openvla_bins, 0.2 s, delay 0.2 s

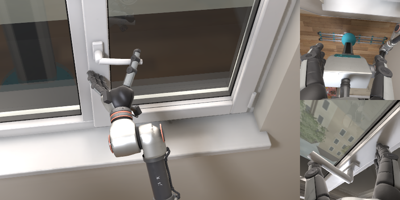R -103 -95 1317, -16 -87 47, -76 41 50, 126, tips 0 -87 139, 23 73 147, 0 74 146, -23 74 147. L -411 43 885, -4 58 81, 99 -9 12, 126, tips 0 76 145, 23 -74 147, 0 -74 147, -23 -74 147. Camera 2381, 4 -58 -81

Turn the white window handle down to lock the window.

119 138 135 122 119 130 255 128 132 130 128 128 128 128 128 128 128 128 128 129 127 129 128 128 128 255 128 128 128 128 128 128 128 128 128 128 128 128
